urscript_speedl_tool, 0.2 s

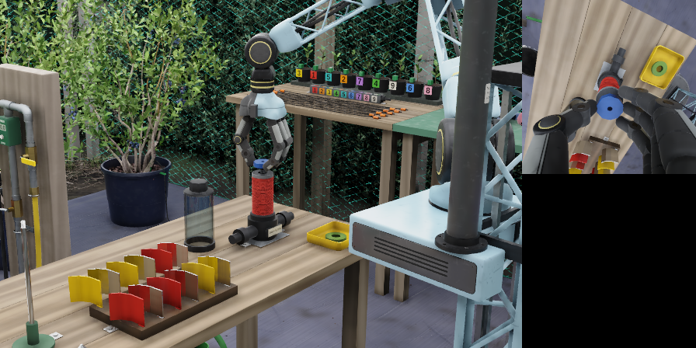R 6 528 1927, 0 100 -1, 93 -1 -36, 41, tips 0 -31 176, 30 24 177, 0 33 178, -30 24 177. Camera 745, 0 28 96, 100 0 0

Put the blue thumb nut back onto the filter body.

speedl(in_tool([0.000, -0.001, 0.026, 0.00, 0.00, 0.00]), a=5)
rq_move(212)
set_thumb([0.000, 0.023, -0.008])
set_index([0.000, -0.014, -0.005])
set_middle([0.000, -0.014, -0.004])
set_ring([0.000, -0.018, -0.006])
